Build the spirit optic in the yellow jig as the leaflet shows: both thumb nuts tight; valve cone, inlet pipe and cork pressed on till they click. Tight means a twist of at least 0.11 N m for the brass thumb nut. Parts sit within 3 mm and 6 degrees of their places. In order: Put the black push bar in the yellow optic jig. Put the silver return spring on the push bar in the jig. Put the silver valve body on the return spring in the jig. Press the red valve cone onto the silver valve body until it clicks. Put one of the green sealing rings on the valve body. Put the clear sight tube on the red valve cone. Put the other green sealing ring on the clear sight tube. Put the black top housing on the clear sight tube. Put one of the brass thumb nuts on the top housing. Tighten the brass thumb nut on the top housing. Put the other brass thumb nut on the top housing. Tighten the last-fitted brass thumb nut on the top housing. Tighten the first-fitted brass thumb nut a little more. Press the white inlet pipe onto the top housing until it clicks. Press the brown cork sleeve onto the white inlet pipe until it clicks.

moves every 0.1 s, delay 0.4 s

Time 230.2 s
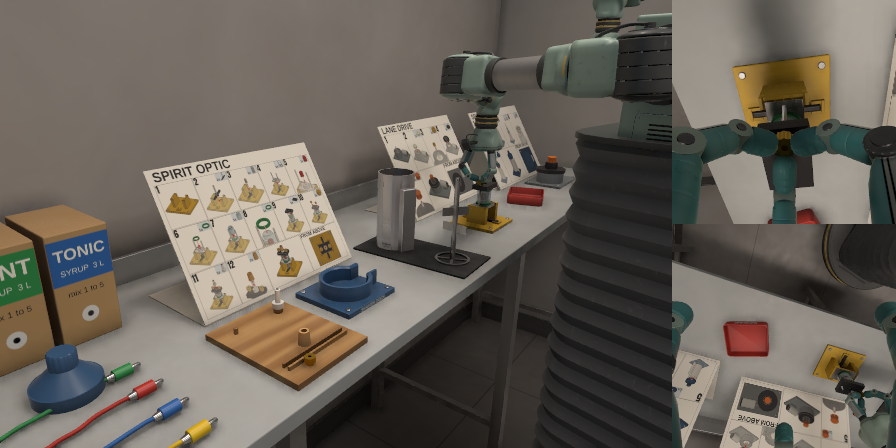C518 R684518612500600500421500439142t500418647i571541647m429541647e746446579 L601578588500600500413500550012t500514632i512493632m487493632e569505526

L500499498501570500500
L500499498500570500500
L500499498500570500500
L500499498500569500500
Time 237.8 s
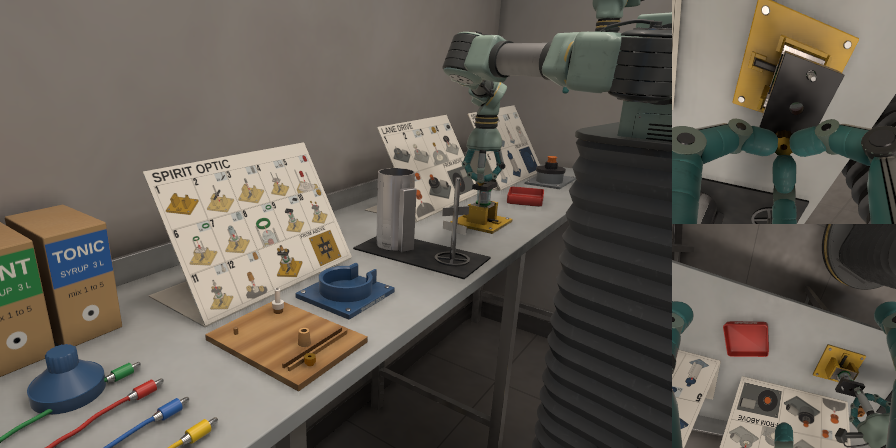C518 R684518612500600500421500439142t500418647i571541647m429541647e746446579 L601578588500600499599500484012t500514632i512493632m488493633e571496528

L500500498500552500500
L500500498500533500500
hold
hold
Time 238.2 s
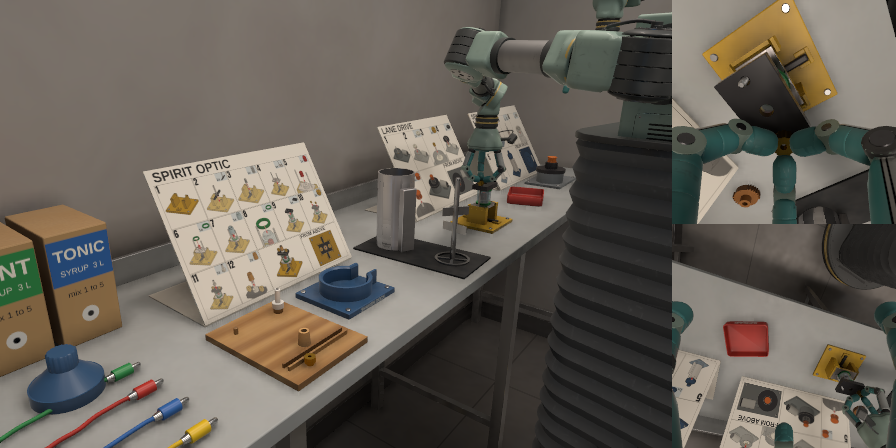C518 R684518612500600500421500439142t500418647i571541647m429541647e746446579 L600578588499600500560500420012t500514632i512493632m488493633e572494528

hold
hold
Li494504496
Lt500498499i497502499m503501499
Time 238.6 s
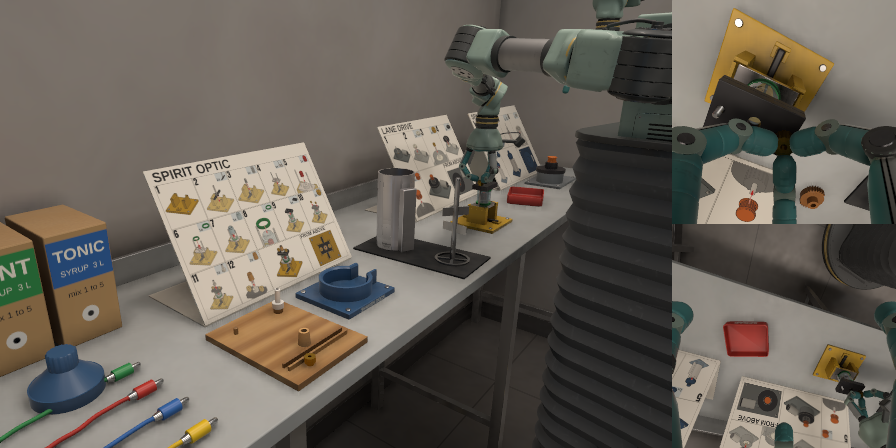C518 R684518612500600500421500439142t500418647i571541647m429541647e746446579 L600578588499600500526500404012t500514632i512493632m488493633e572493528

Lt500501500i501500500m499500500
Lt500502500i502499500m498499500
Lt500504500i503498500m497498500
Lt500505500i504497500m496497500
Lt500505500i504497500m495497500
Li503498500m497498500
hold
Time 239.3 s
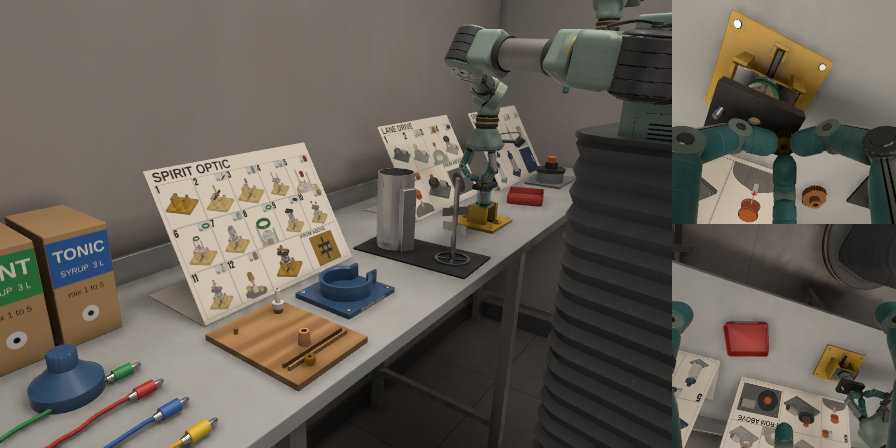C518 R684518612500600500421500439142t500418647i571541647m429541647e746446579 L600579588499600500526500404014t500515632i513493632m487493632e572493528

hold
L500497499
L500490498
L500480498
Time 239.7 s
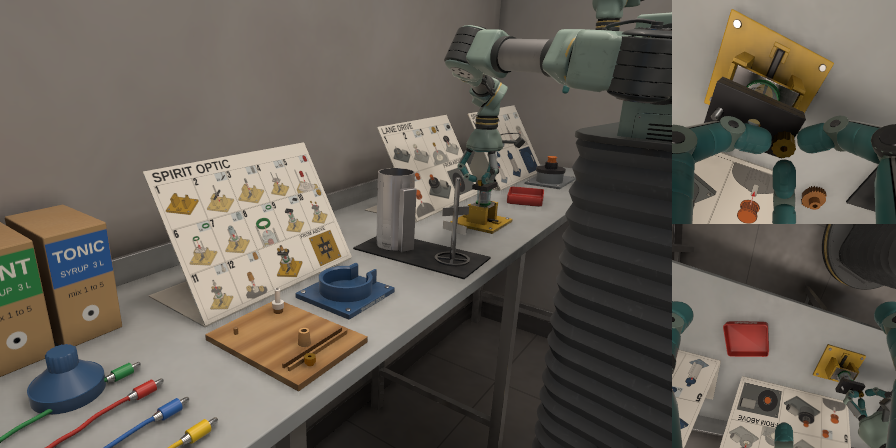C518 R684518612500600500421500439142t500418647i571541647m429541647e746446579 L601579588499600500527500404024t500521632i517490632m483490632e572493528

L496467492500498500500
L492458486500496500500
L484459473500491500500e475474477
L476465460500486499500e465476468
L468473448500482499500e457480458
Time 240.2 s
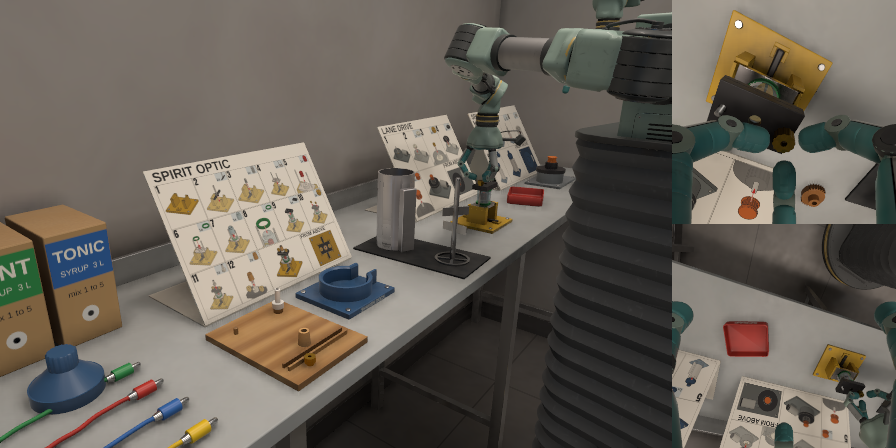C518 R684518612500600500421500439142t500418647i571541647m429541647e746446579 L601575588499600500527500404025t500521632i518490632m483490632e571490528

L463478441500479500500
L461482437500478500500
L461483435499477500500
L461483436499477500500
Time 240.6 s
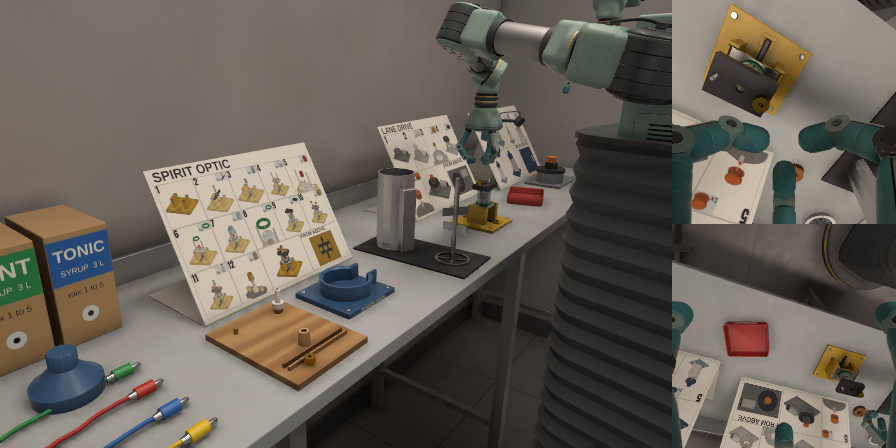C518 R684518612500600500421500439142t500418647i571541647m429541647e746446579 L593561576500600500541500409025t500521632i518490632m483490632e560480517

L461483436499477500500
L460484436500477500500
L460486435500477500500
L460489434499477500500
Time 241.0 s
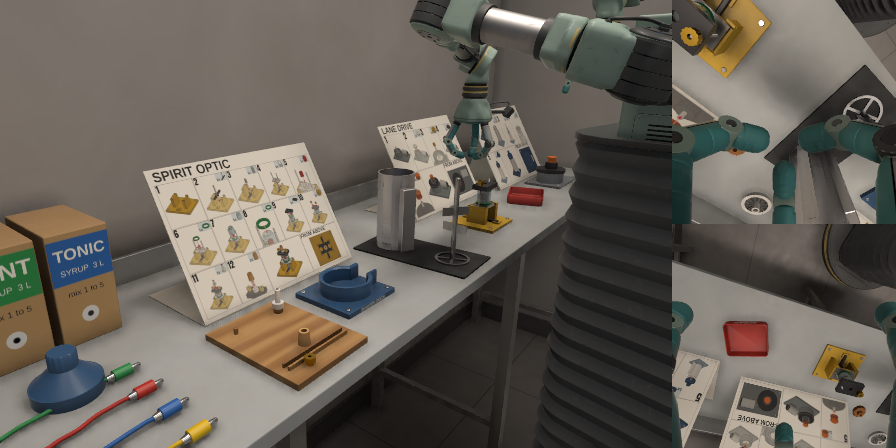C518 R684518612500600500421500439142t500418647i571541647m429541647e746447579 L581555557500600500561500421025t500521632i518490632m483490632e545474496

L460491434499477500500
L460494435499477500500
L460497435499477500500
L461500435499477500500
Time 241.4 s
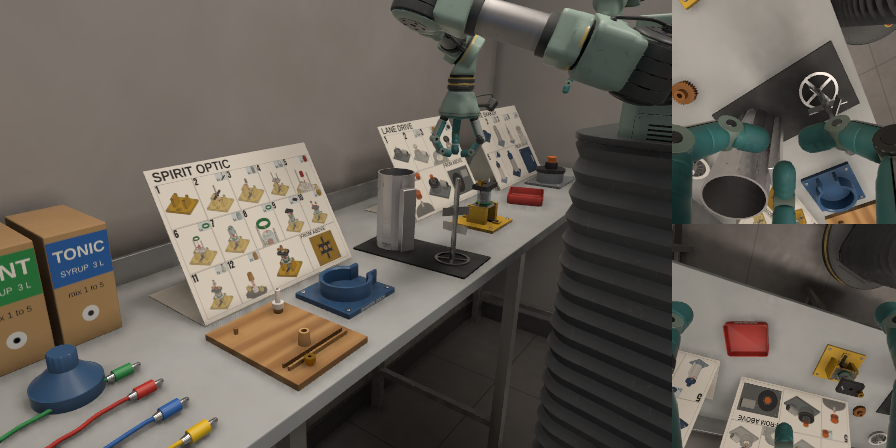C518 R684518612500600500421500439142t500418647i571541647m429541647e746447579 L565550532500600501583501444025t500521632i518490632m483490632e535472470

L461502435500477500500
L461506435500477500500
L461509436499477500500e511538431
L461512436499478500500e516541436
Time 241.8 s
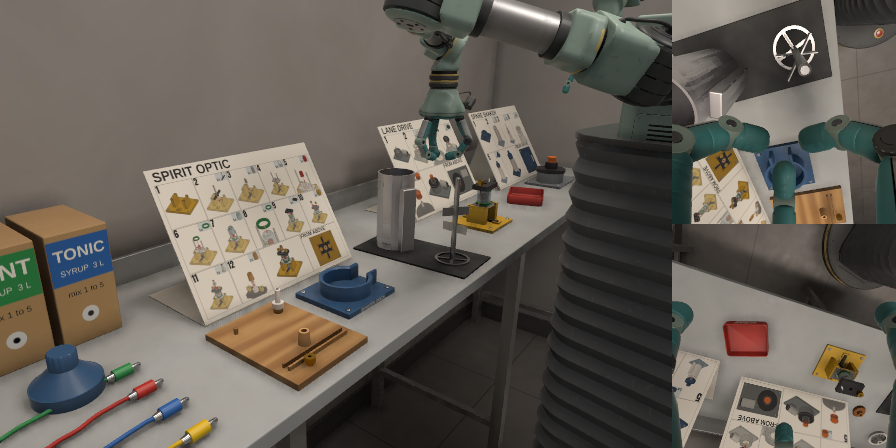C518 R684518612500600500421500439142t500418647i571541647m429541647e746447579 L550549509500600500595500470025t500521632i518490632m483490632e532476443

L460514436499478501500
L461517437499478501500
L461520438499477501500
L462522438499478500500
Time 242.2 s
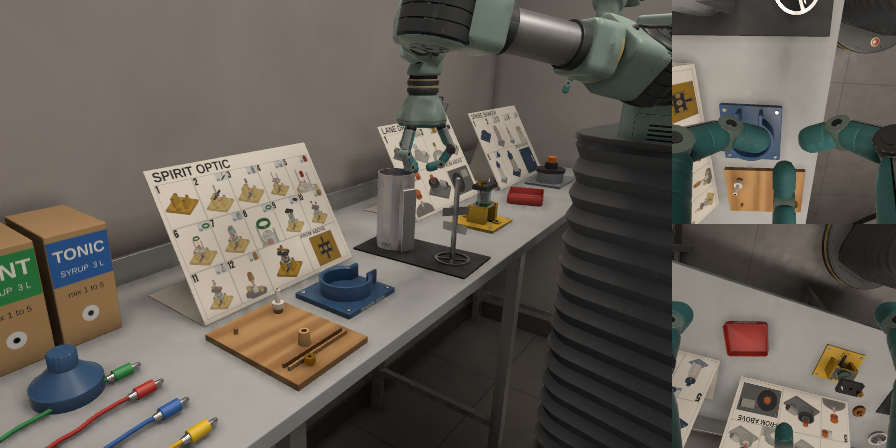C518 R684518612500600500421500439142t500418647i571541647m429541647e746447579 L538551490501600501600499494025t500521632i518490632m483490632e535488416

L462525439499478500500
L463526439499478501500
L462527440499478501500
L463527439499479501500
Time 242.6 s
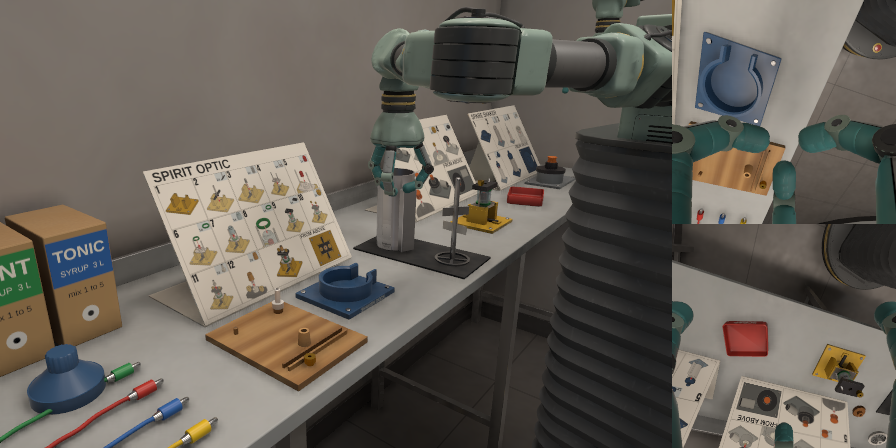C518 R684518612500600500421500439142t500418647i571541647m429541647e746447579 L522559465501600501597499524025t500521632i518490632m483490632e544502398

L463527439499479501500e513513488
L464527440499479501500e510507491
L464528442499479501500
L468532447499481501500
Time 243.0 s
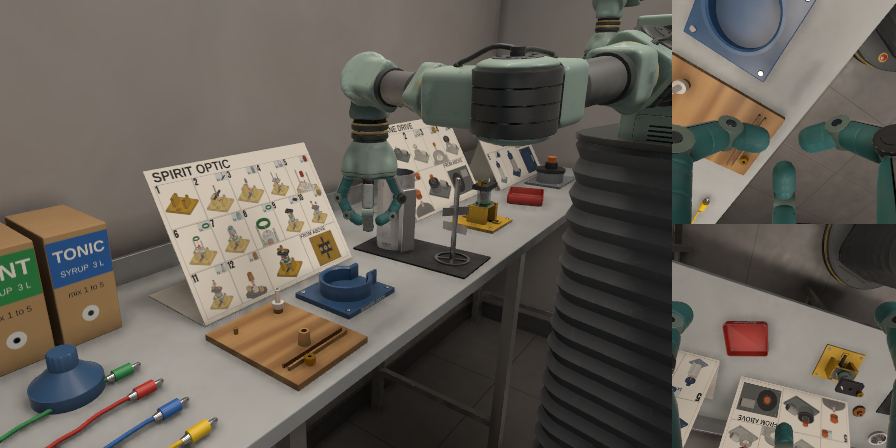C518 R684518612500600500421500439142t500418647i571541647m429541647e746447579 L510568447501600501589499546025t500521632i518490632m483490632e552509389

L473536454499484501500e493491506
L480540467500488501500e487487512
L486542477500492501500e481485518
L492539487500495501500e482488519
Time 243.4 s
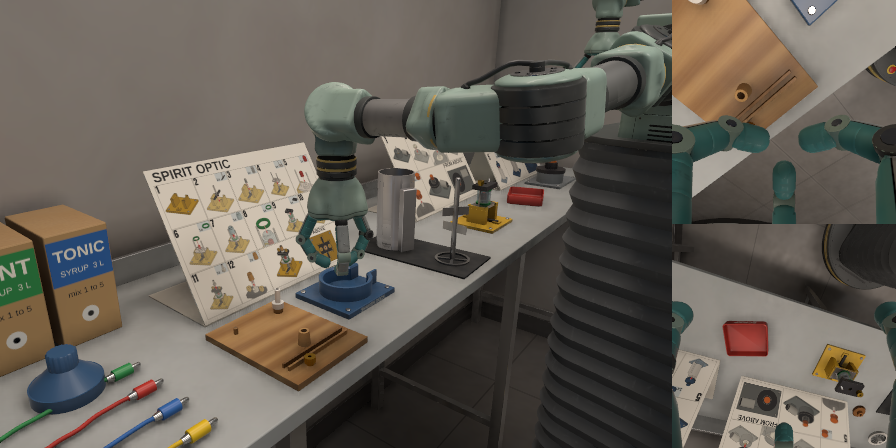C518 R684518611500600500421500439142t500418647i571541647m429541647e745447579 L496580424501600500572499569025t500521632i518490632m483490632e554511387

L497533493e484491519
L500521497
L501509499
hold
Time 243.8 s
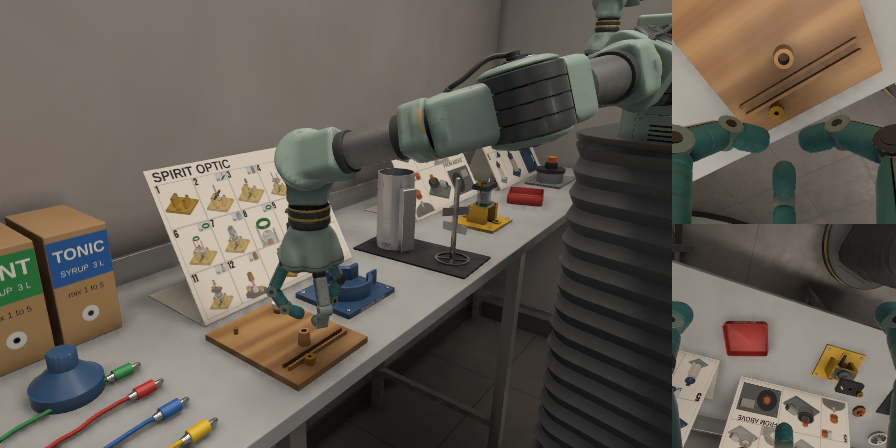C518 R683518611500600500421500439142t500418647i571541647m429541647e745447579 L490593415501600500564499577025t500521632i518490632m482490632e549506392

hold
hold
hold
hold
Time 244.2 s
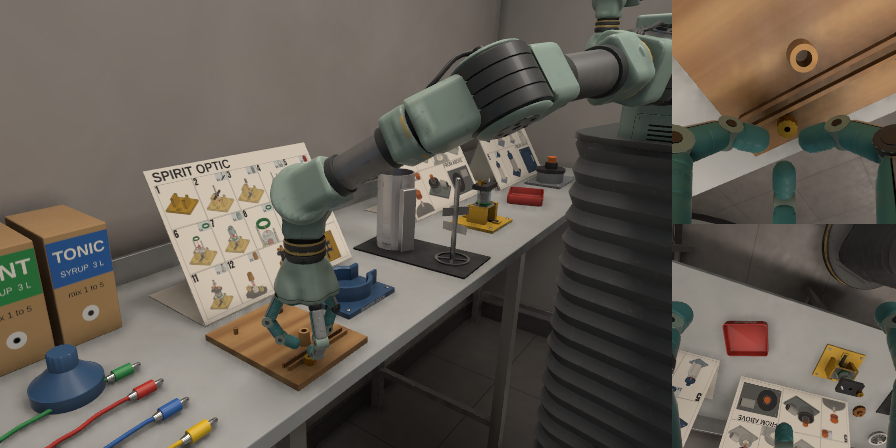C518 R683518612500600500421500439142t500418647i571541647m429541647e746447579 L489600414501600500563500578025t500521632i518490632m482490632e547505395

hold
L503497502
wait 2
L502498500
hold
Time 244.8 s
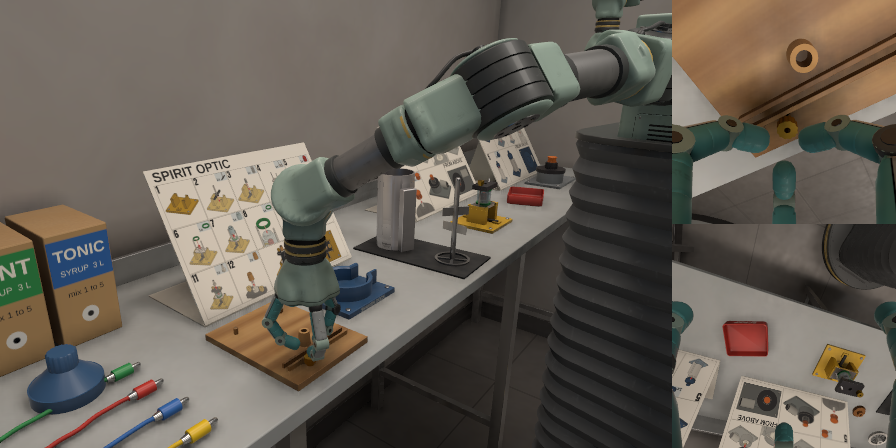C518 R683518612500600500421500439142t500418647i571541647m429541647e745447579 L489600414501600500563500578025t500521632i518490632m482490632e547505395

hold
L502503500t500501500i501499500m498499500
L502508501
L501512501m499499500
L501512501i501500500
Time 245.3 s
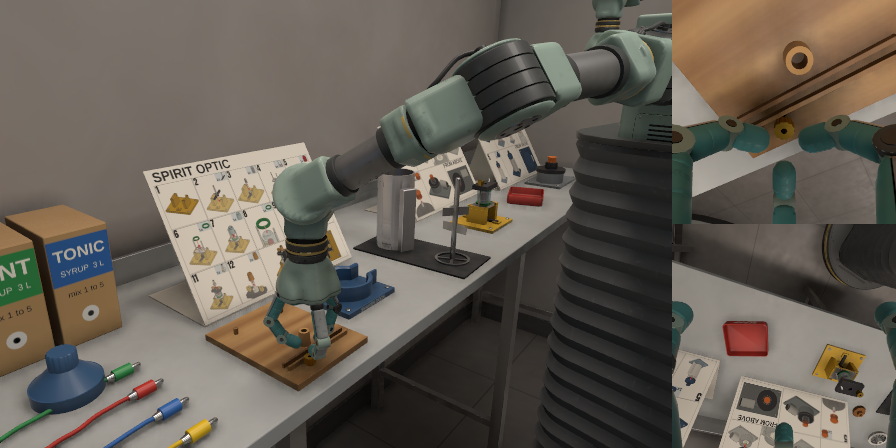C518 R684518612500600500421500439142t500418647i571541647m429541647e745447579 L489600414501600500563500578025t500521632i518490632m482490632e547505395

L501508501
hold
hold
hold
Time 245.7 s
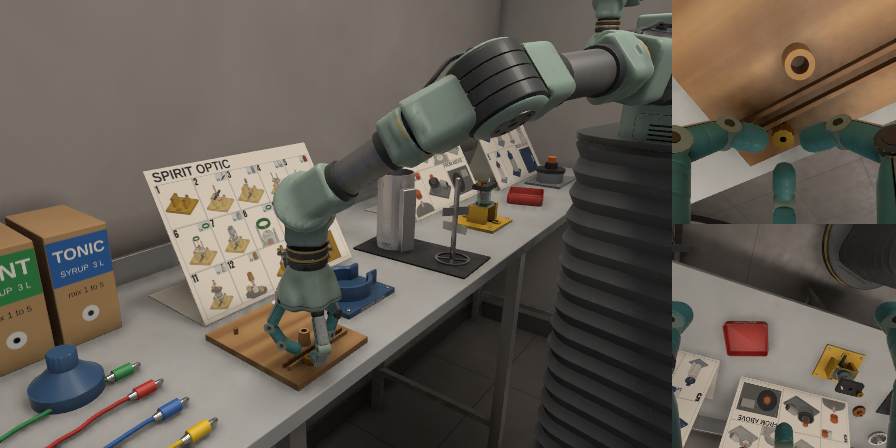C518 R684518612500600500421500439142t500418647i571541647m429541647e745447579 L489604415501600500563500578027t500521632i519489633m481489632e545505398

Lt500496500i496502500m503502500
Lt500495500m504503500
Li496502500
Lt500496500i496503500m504502500
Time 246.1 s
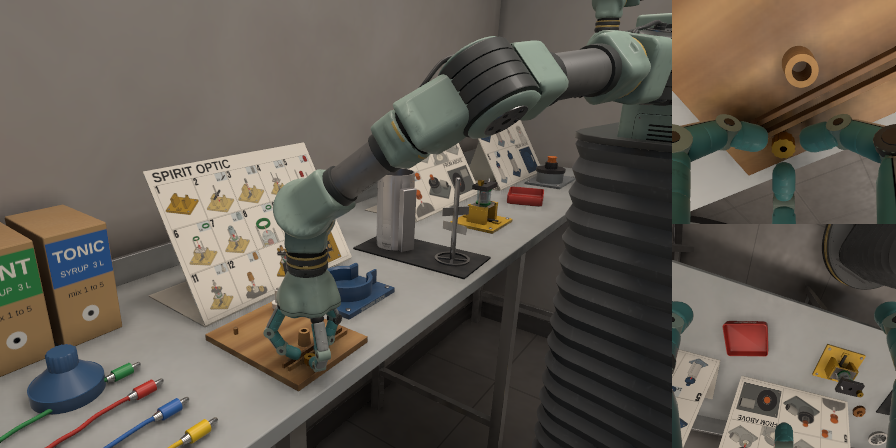C518 R683518612500600500421500439142t500418647i571541647m429541647e746447579 L490606415501600500563500578027t500521632i519489633m481489632e544505399

Lt500497500i496503500m504502500
Lt500497500i496503500m504502500
Lt500496500i495502500m504502500
Lt500500499i498501499m502501499
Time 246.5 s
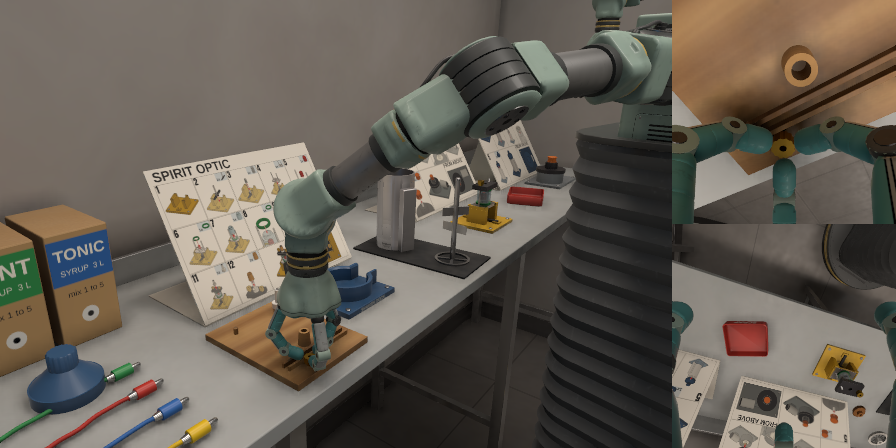C518 R683518612500600500421500439142t500418647i571541647m429541647e746447579 L490606415501600500563500578018t500516632i515491633m485492633e544505399

Lt500498498i495502496m504502496
Lm505503496
L502498499t500497499i495503497m505503497
L502492499t500497499
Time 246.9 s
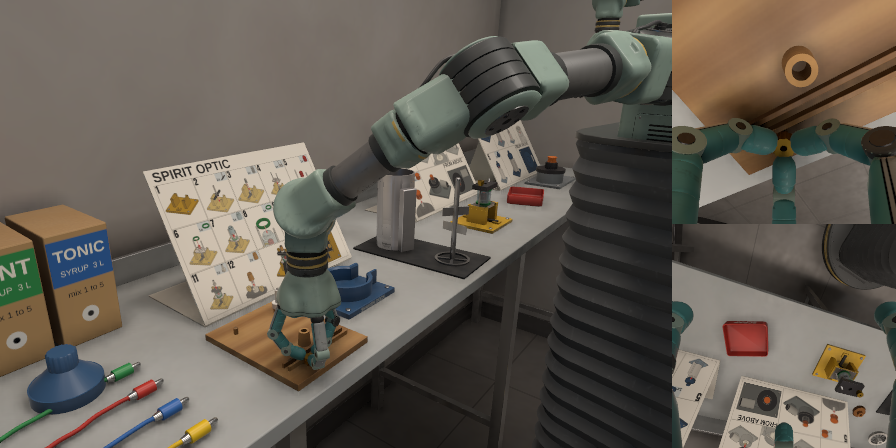C518 R684518612500600500421500439142t500418647i571541647m429541647e746447579 L489605415500600500563500578013t500514633i513493634m487493634e544505399

L502486499
L501477500t500496498i495503497
Re498500501 L502473500t500497498i497503498m504502498e509497488
L501478500e505496493
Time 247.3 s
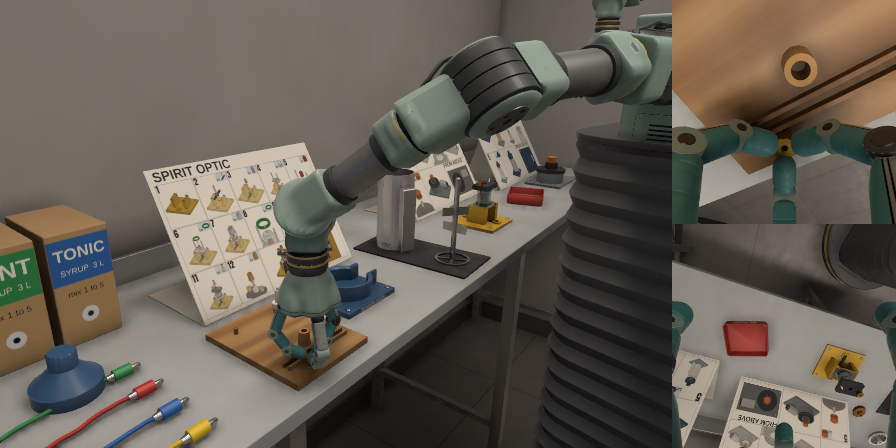C518 R683518612500600500421500439142t500418647i571541647m429541647e745447579 L490605414501600500563500578012t500514632i512493633m488494632e545505398

hold
L501495500
hold
hold
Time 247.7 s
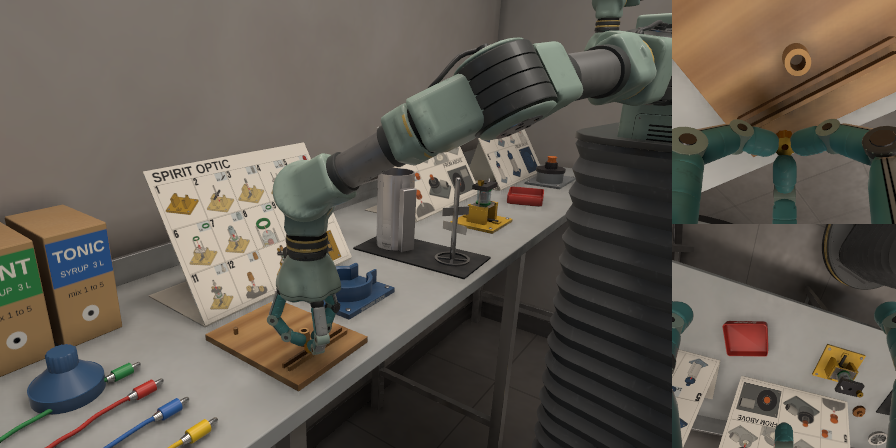C518 R684518611500600500421500439142t500418647i571541647m429541647e746447579 L490597414500600500563500578012t500514633i512493633m488494633e548504394

L502488501500499500500
L504476503500498501500
L508461509500495501500
L513452517500491500500
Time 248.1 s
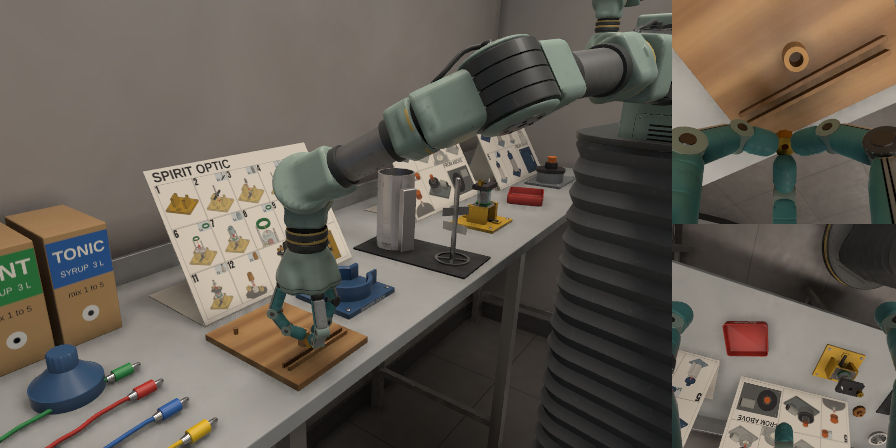C518 R683518612500600500421500439142t500418647i571541647m429541647e745447579 L490597415501600500563500578012t500514633i512493633m488494633e548504394

L520450530500484500500
L527454541500478500500t500496498i496504497m505502497
L534461552500472500500t500496497i496504496
L539466558500469499500i495504496m506503496
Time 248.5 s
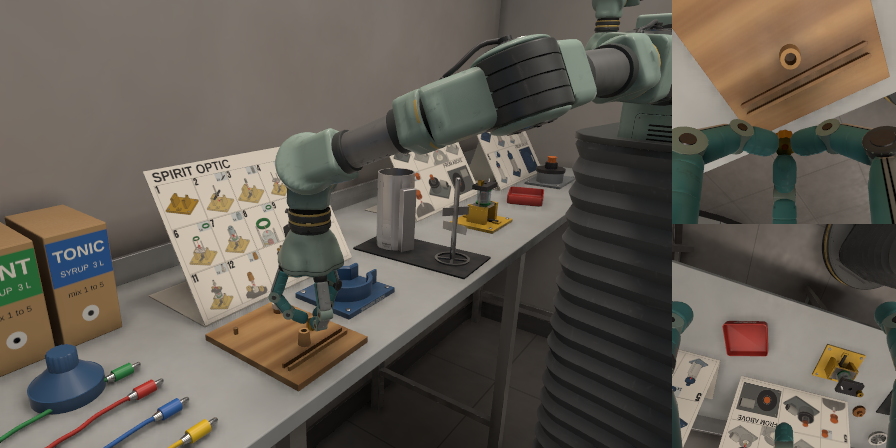C518 R684518611500600500421500439142t500418647i571541647m429541647e746447579 L492584418500600500557500582012t500514633i512493633m488494633e552503389

L541469561500467499500e491500511
L541470561500466499500e486500515
L541470561500466500500e482498521
L541470561500466500500e477495527
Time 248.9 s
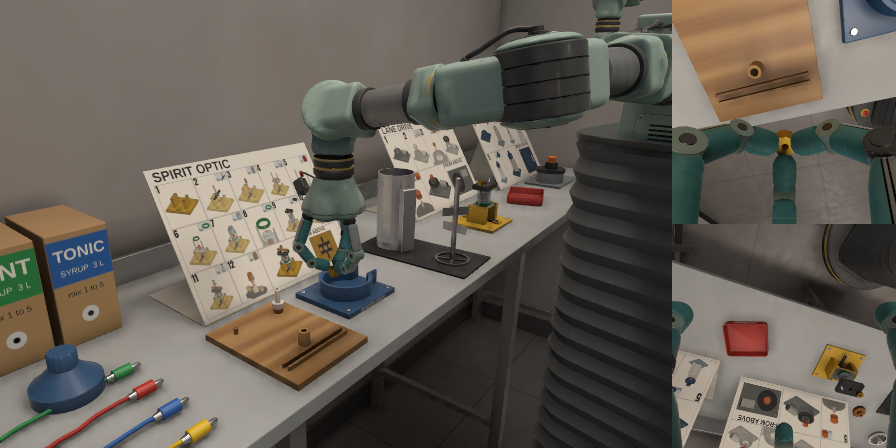C518 R684518612500600500421500439142t500418647i571541647m429541647e745447580 L502572434500600500531500595012t500514633i512494633m488493633e554502387

L542471561500466500500
L542472562500466499500
L542473562501466499500
L542475563501466499500
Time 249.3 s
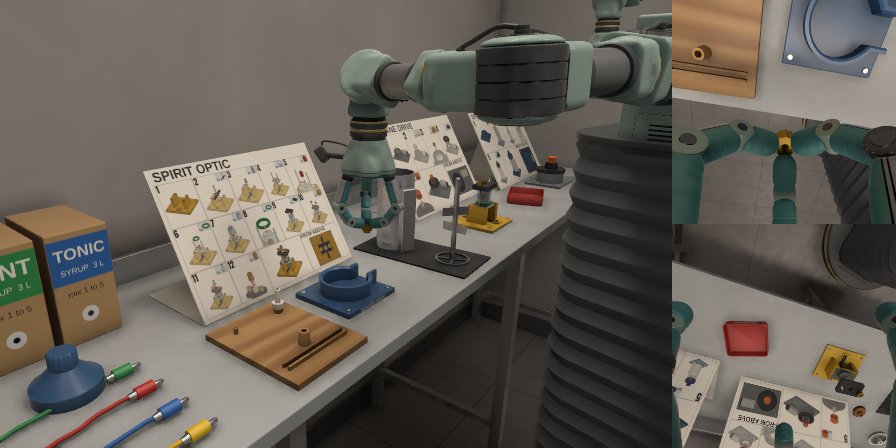C518 R684518612500600500421500439142t500418647i571541647m429541647e745447579 L516561456500600500491500600012t500514633i512494633m488494633e548502393

L542478563501465500500
L543481564500465500500e473484566
L544484564500464499500e477484573
L544486565500464499500i496505496
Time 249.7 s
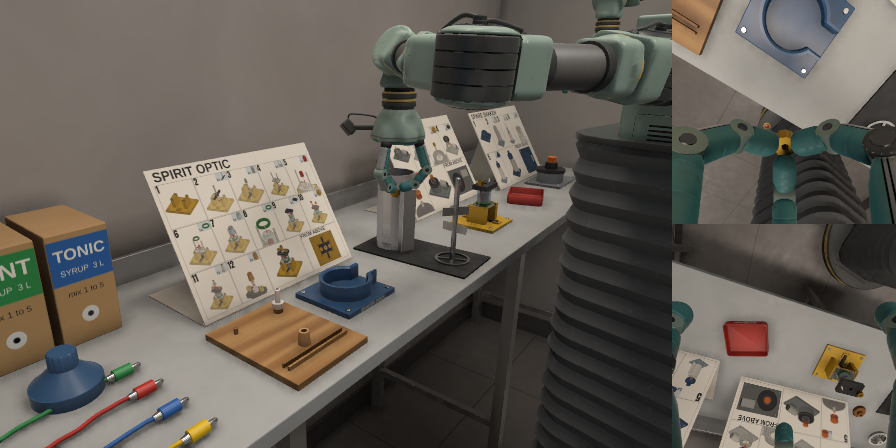C518 R684518612500600500421500439142t500418647i571541647m429541647e745447579 L531552478500600500452500588012t500514633i512494633m488494633e538497408

L544490565501464499500
L544493565501464500500
L544496565501464500500
L543499565500463500500
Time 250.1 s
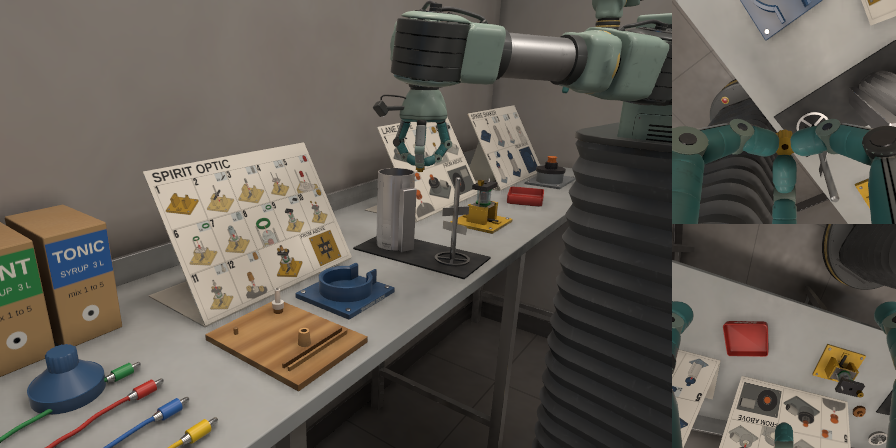C518 R684518612500600500421500439142t500418647i571541647m429541647e746447579 L546547501500600499420500560012t500514633i512494633m488494633e530492432

L543502565501464499500
L543505565501464500500
L544508564501464500500
L543510564501464500500
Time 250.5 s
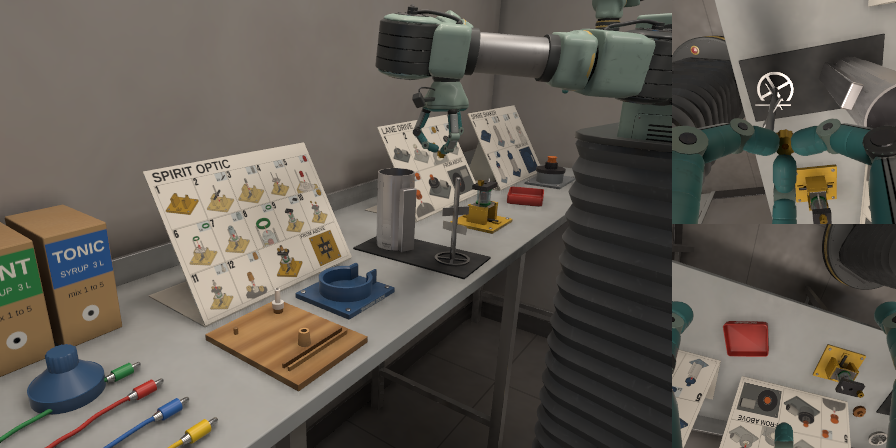C518 R684518612500600500421500439142t500418647i571541647m429541647e746447579 L561545524500600499402500520012t500515633i512494633m488494633e529492462

L543512563501464500500
L542514563501465500500
L542515563501465500500
L541514563501465500500
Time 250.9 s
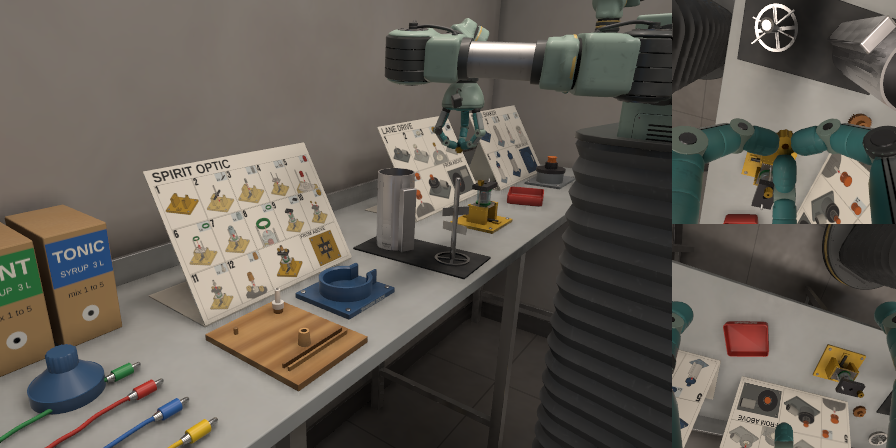C518 R684518612500600500421500439142t500418647i571541647m429541647e746447579 L578548550500600499404500471012t500515633i512494633m488494633e537497490

L541514562501465500500
L541515562501465500500t500495497i496504497m505503497
L538518558501467500500
L534523551501471500500
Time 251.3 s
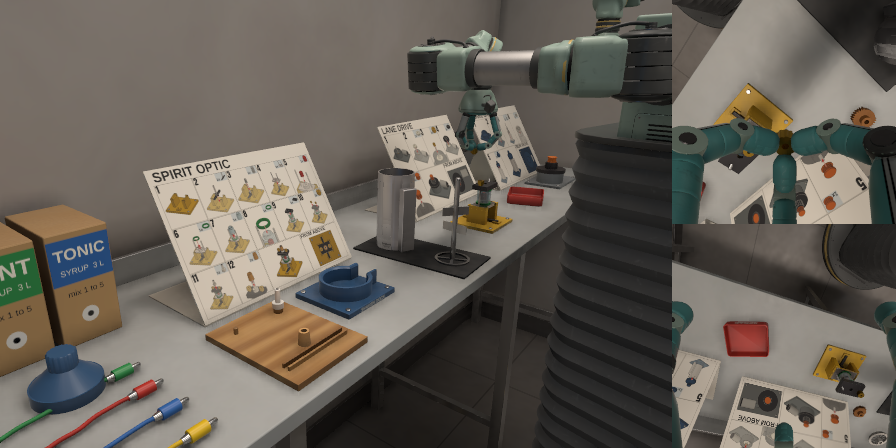C518 R684518612500600500421500439142t500418647i571541647m429541647e746447579 L591553570500600499421500438012t500515633i512494633m488494633e552503512

L524529538501478501500
L516534524501485501500
L507533512
L502529504502497500500
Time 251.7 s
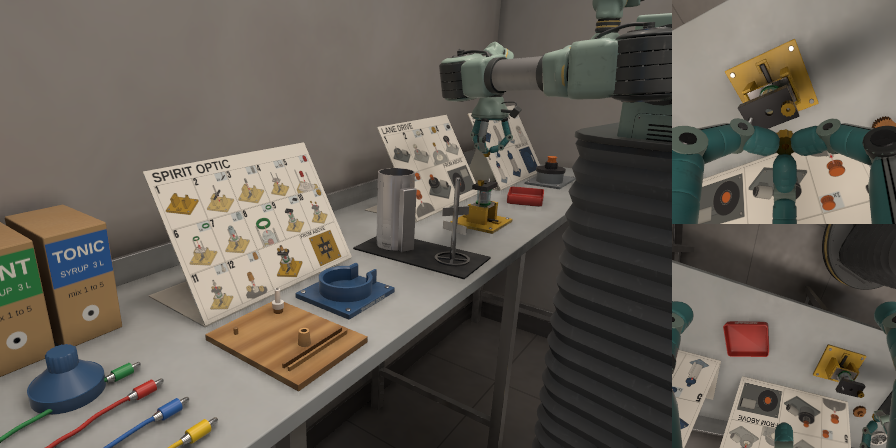C518 R684518612500600500421500439142t500418647i571541647m429541647e746446579 L606560592501600499452499412012t500515633i512494633m488494633e573507529

L499518500
hold
hold
hold
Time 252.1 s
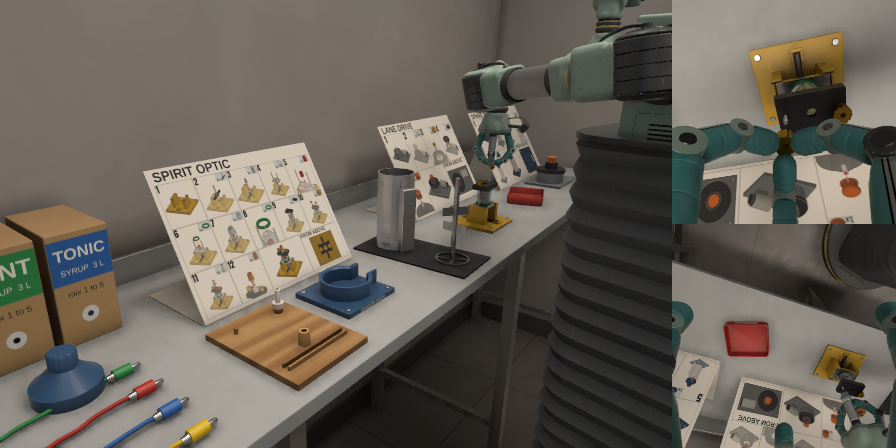C518 R684518612500600500421500439142t500418647i571541647m429541647e746446579 L610572599500600499464499407012t500515633i512494633m488494633e583514533

hold
hold
L499499497
L498499496
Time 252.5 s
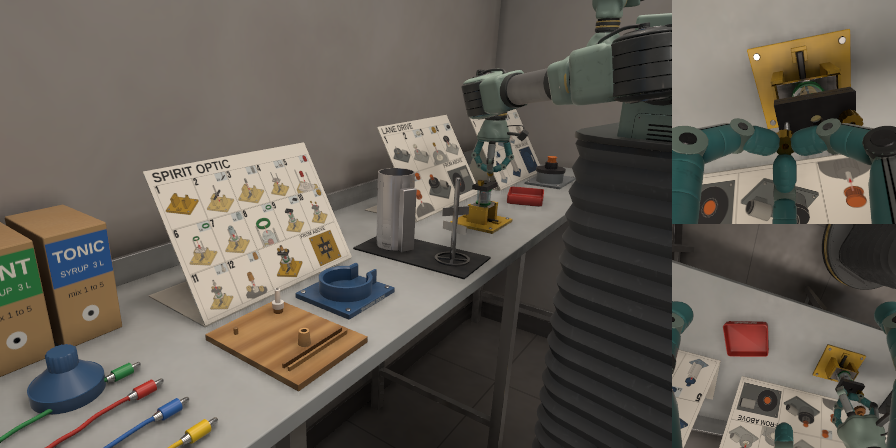C518 R684518612500600500421500439142t500418647i571541647m429541647e746446579 L610574599500600500464500407012t500515633i512494633m488494633e583516533

hold
hold
hold
hold
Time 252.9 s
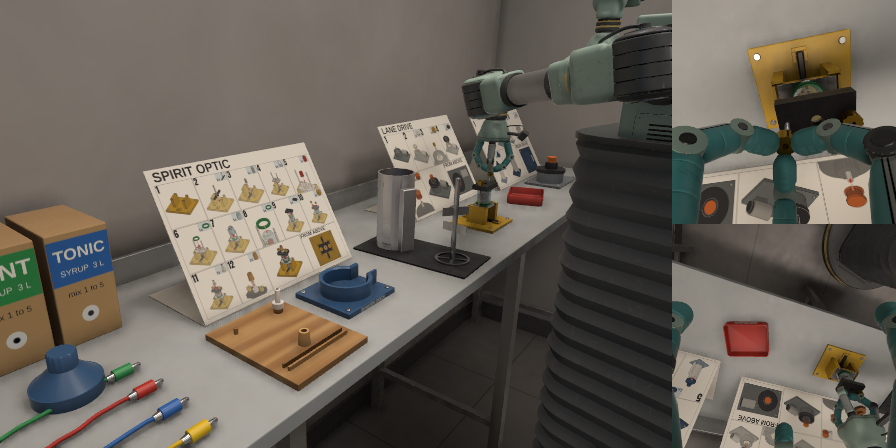C518 R684518612500600500421500439142t500418647i571541647m429541647e746446579 L610574598500600500464500407012t500515633i512494633m488494633e583516532

L499500499
L499502499
L499504499
L499505498
L500506498
L500506498500500501500
